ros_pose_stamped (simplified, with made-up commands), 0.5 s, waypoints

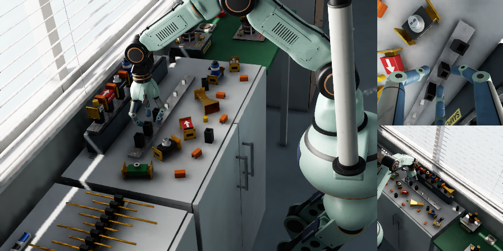R 544 134 76, -1 2 -100, 100 -4 -1, 49, tips 0 -32 147, 28 16 146, -28 16 147. Base. Camera -125 1326 1002, 33 -74 -58, -93 -35 -9
pose: {position: {x: 0.5438, y: 0.1339, z: 0.0758}, orientation: {x: -0.722, y: -0.691, z: -0.004, w: 0.011}}
gripper: {position: 0.0485}
thumb: {thumb_x: 0.0000, thumb_y: -0.0319, thumb_z: 0.1468}
index: {index_x: 0.0280, index_y: 0.0163, index_z: 0.1463}
middle: {middle_x: -0.0280, middle_y: 0.0164, middle_z: 0.1469}
base: {forward: 0.0000, left: 0.0000, turn_left: 0.000}

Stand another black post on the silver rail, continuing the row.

pose: {position: {x: 0.3927, y: 0.1141, z: 0.0910}, orientation: {x: -0.703, y: -0.711, z: 0.002, w: 0.006}}
gripper: {position: 0.0481}
index: {index_x: 0.0287, index_y: 0.0162, index_z: 0.1464}
middle: {middle_x: -0.0278, middle_y: 0.0164, middle_z: 0.1470}
base: {forward: -0.0001, left: 0.0001, turn_left: 0.000}
